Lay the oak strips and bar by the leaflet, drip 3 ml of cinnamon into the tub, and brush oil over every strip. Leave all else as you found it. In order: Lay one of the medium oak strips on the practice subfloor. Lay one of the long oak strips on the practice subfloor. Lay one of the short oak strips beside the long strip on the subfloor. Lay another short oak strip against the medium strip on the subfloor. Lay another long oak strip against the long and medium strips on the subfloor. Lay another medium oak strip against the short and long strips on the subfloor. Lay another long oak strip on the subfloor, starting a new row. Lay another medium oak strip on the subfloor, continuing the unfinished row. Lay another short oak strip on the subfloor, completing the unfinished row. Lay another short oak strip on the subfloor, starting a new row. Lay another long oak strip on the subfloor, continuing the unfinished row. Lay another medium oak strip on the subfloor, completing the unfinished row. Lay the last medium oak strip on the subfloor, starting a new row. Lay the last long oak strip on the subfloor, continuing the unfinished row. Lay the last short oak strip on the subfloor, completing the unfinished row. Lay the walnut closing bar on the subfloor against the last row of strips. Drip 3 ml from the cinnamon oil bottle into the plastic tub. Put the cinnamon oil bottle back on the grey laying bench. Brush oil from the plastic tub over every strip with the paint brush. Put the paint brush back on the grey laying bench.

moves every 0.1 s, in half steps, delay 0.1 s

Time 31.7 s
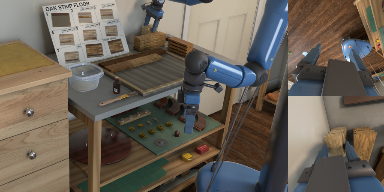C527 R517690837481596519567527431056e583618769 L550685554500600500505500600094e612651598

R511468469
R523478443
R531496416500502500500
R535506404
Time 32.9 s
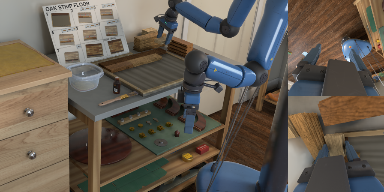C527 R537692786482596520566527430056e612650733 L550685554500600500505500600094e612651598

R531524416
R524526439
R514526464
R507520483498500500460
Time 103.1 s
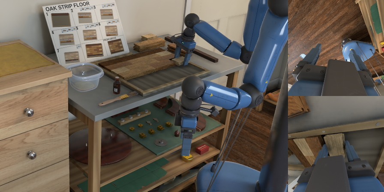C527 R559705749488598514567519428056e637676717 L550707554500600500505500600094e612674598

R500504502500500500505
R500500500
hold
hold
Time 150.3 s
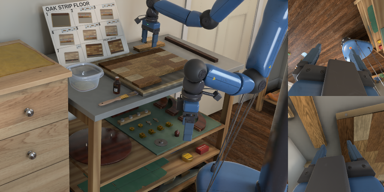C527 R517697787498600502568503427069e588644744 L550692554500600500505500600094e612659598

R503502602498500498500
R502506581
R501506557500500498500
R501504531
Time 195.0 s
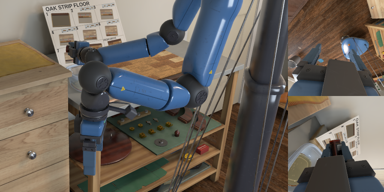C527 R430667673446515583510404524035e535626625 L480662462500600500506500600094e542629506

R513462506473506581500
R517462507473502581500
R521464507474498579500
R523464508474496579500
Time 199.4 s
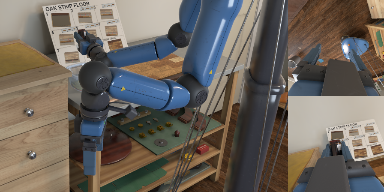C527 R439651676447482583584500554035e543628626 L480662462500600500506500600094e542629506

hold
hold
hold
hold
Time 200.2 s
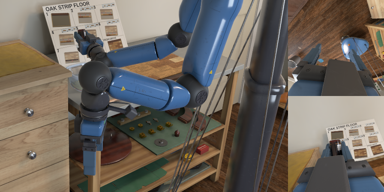C527 R439651676447482583584500554035e543628626 L480662462500600500506500600094e542629506

hold
hold
hold
hold
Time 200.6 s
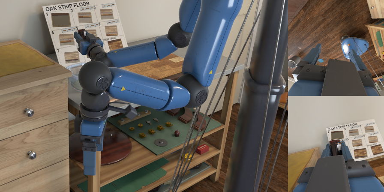C527 R439651676447482583584500554035e543628626 L480662462500600500506500600094e542629506

hold
hold
hold
hold
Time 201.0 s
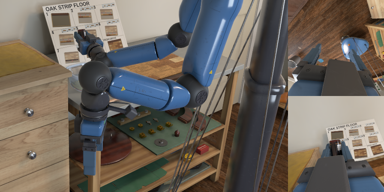C527 R439651676447482583584500554035e543628626 L480662462500600500506500600094e542629506

hold
hold
hold
hold
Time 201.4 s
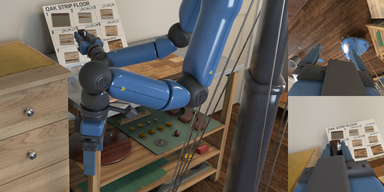C527 R439651676447482583584500554035e543628626 L480662462500600500506500600094e542629506

hold
hold
hold
hold
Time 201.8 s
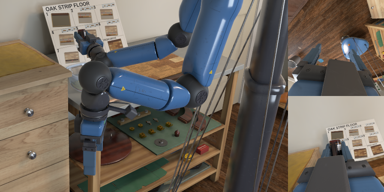C527 R439651676447482583584500554035e543628626 L480662462500600500506500600094e542629506

hold
hold
hold
hold
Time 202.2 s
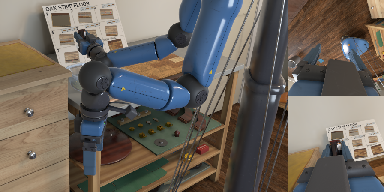C527 R439651676447482583584500554035e543628626 L480662462500600500506500600094e542629506

hold
hold
hold
hold
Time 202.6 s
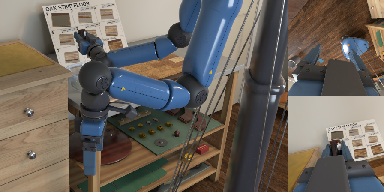C527 R439651676447482583584500554035e543628626 L480662462500600500506500600094e542629506

hold
hold
hold
hold
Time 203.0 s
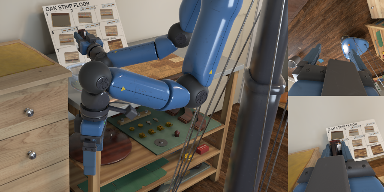C527 R439651676447482583584500554035e543628626 L480662462500600500506500600094e542629506

hold
hold
hold
hold
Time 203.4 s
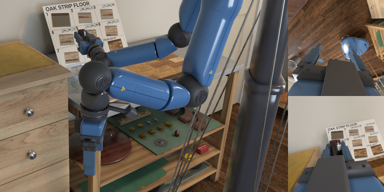C527 R439651676447482583584500554035e543628626 L480662462500600500506500600094e542629506

hold
hold
hold
hold
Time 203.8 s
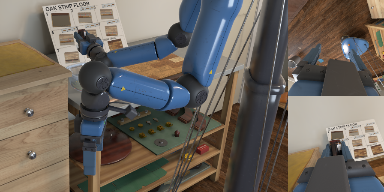C527 R439651676447482583584500554035e543628626 L480662462500600500506500600094e542629506

hold
hold
hold
hold
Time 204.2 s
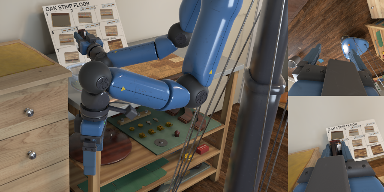C527 R439651676447482583584500554035e543628626 L480662462500600500506500600094e542629506

hold
hold
hold
hold
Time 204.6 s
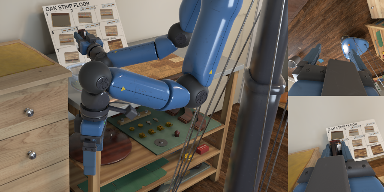C527 R439651676447482583584500554035e543628626 L480662462500600500506500600094e542629506

hold
hold
hold
hold
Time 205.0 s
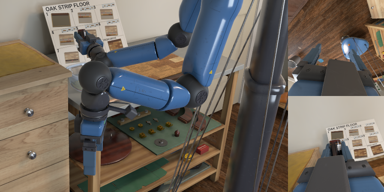C527 R439651676447482583584500554035e543628626 L480662462500600500506500600094e542629506

hold
hold
hold
hold
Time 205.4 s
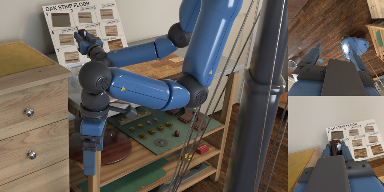C527 R439651676447482583584500554035e543628626 L480662462500600500506500600094e542629506

hold
hold
hold
hold
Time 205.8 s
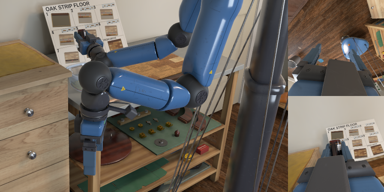C527 R439651676447482583584500554035e543628626 L480662462500600500506500600094e542629506

hold
hold
hold
hold
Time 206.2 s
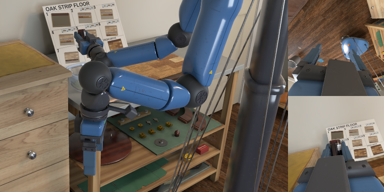C527 R439651676447482583584500554035e543628626 L480662462500600500506500600094e542629506

hold
hold
hold
hold
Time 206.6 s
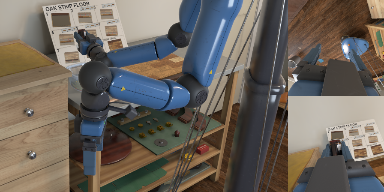C527 R439651676447482583584500554035e543628626 L480662462500600500506500600094e542629506

hold
hold
hold
hold
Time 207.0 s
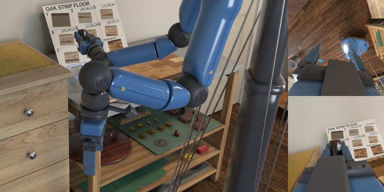C527 R439651676447482583584500554035e543628626 L480662462500600500506500600094e542629506

hold
hold
hold
hold
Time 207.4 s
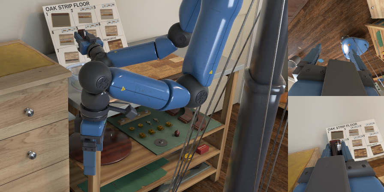C527 R439651676447482583584500554035e543628626 L480662462500600500506500600094e542629506

hold
hold
hold
hold
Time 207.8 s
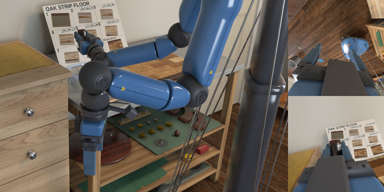C527 R439651676447482583584500554035e543628626 L480662462500600500506500600094e542629506

hold
hold
hold
hold
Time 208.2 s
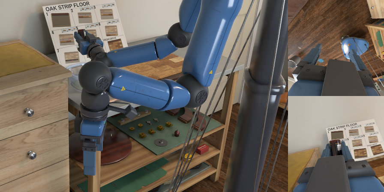C527 R439651676447482583584500554035e543628626 L480662462500600500506500600094e542629506

hold
hold
hold
hold
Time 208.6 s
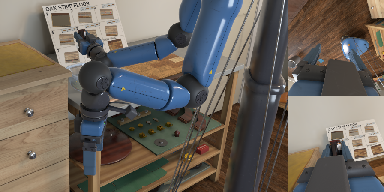C527 R439651676447482583584500554035e543628626 L480662462500600500506500600094e542629506

hold
hold
hold
hold
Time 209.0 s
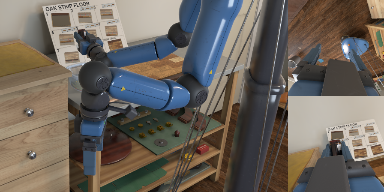C527 R439651676447482583584500554035e543628626 L480662462500600500506500600094e542629506

hold
hold
hold
hold
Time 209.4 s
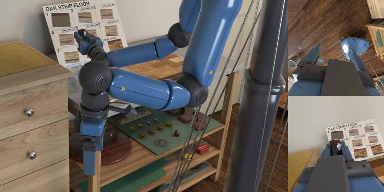C527 R439651676447482583584500554035e543628626 L480662462500600500506500600094e542629506

hold
hold
hold
hold
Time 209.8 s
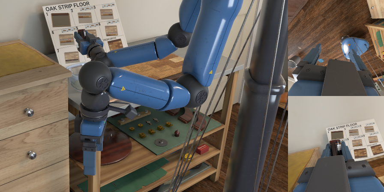C527 R439651676447482583584500554035e543628626 L480662462500600500506500600094e542629506

hold
hold
hold
hold
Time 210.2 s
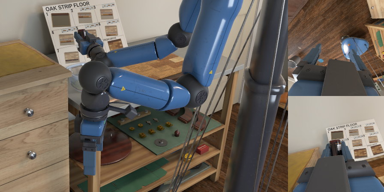C527 R439651676447482583584500554035e543628626 L480662462500600500506500600094e542629506

hold
hold
hold
hold
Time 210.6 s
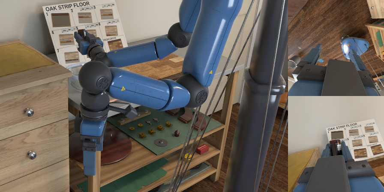C527 R439651676447482583584500554035e543628626 L480662462500600500506500600094e542629506

hold
hold
hold
hold
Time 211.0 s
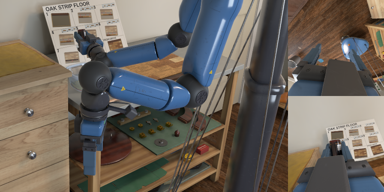C527 R439651676447482583584500554035e543628626 L480662462500600500506500600094e542629506

hold
hold
hold
hold
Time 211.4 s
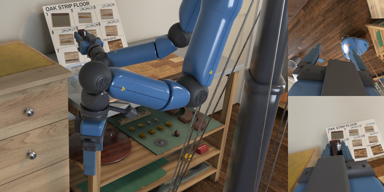C527 R439651676447482583584500554035e543628626 L480662462500600500506500600094e542629506

hold
hold
hold
hold
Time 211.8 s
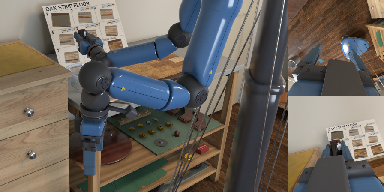C527 R439651676447482583584500554035e543628626 L480662462500600500506500600094e542629506

hold
hold
hold
hold
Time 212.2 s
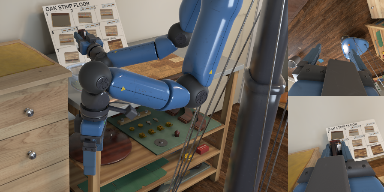C527 R439651676447482583584500554035e543628626 L480662462500600500506500600094e542629506

hold
hold
hold
hold
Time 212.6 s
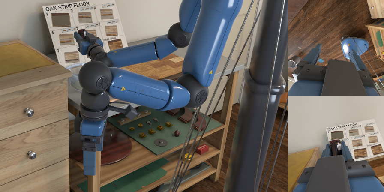C527 R439651676447482583584500554035e543628626 L480662462500600500506500600094e542629506

hold
hold
hold
hold
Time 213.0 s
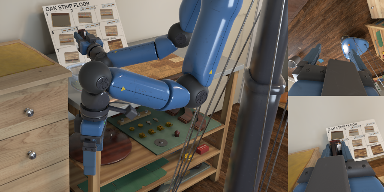C527 R439651676447482583584500554035e543628626 L480662462500600500506500600094e542629506

hold
hold
hold
hold
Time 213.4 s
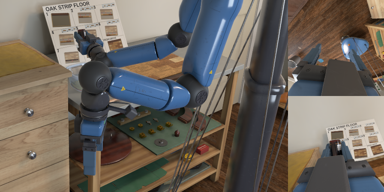C527 R439651676447482583584500554035e543628626 L480662462500600500506500600094e542629506

hold
hold
hold
hold
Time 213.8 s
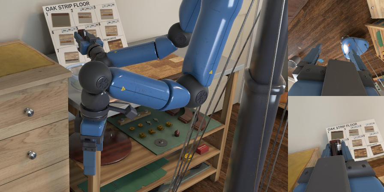C527 R439651676447482583584500554035e543628626 L480662462500600500506500600094e542629506

hold
hold
hold
hold
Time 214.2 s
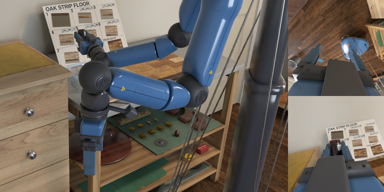C527 R439651676447482583584500554035e543628626 L480662462500600500506500600094e542629506

hold
hold
hold
hold
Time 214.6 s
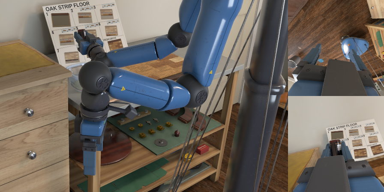C527 R439651676447482583584500554035e543628626 L480662462500600500506500600094e542629506

hold
hold
hold
hold
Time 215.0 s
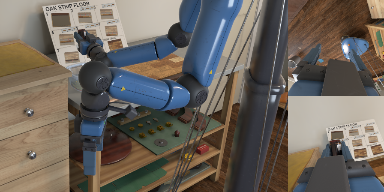C527 R439651676447482583584500554035e543628626 L480662462500600500506500600094e542629506

hold
hold
hold
hold
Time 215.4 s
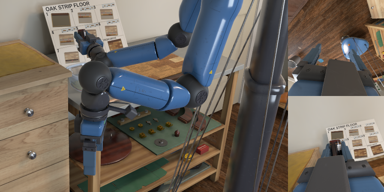C527 R439651676447482583584500554035e543628626 L480662462500600500506500600094e542629506

hold
hold
hold
hold
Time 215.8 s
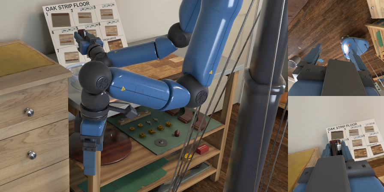C527 R439651676447482583584500554035e543628626 L480662462500600500506500600094e542629506

hold
hold
hold
hold
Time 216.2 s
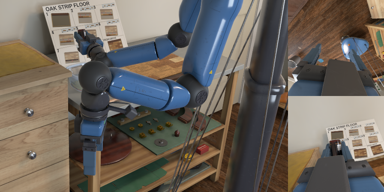C527 R439651676447482583584500554035e543628626 L480662462500600500506500600094e542629506

hold
hold
hold
hold
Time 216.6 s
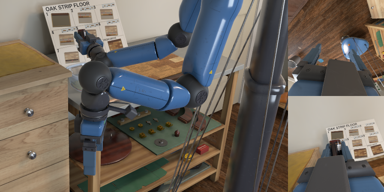C527 R439651676447482583584500554035e543628626 L480662462500600500506500600094e542629506

hold
hold
hold
hold
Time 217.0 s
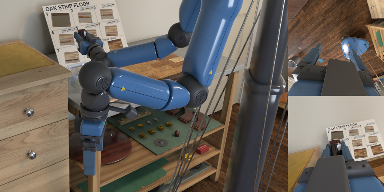C527 R439651676447482583584500554035e543628626 L480662462500600500506500600094e542629506

hold
hold
hold
hold
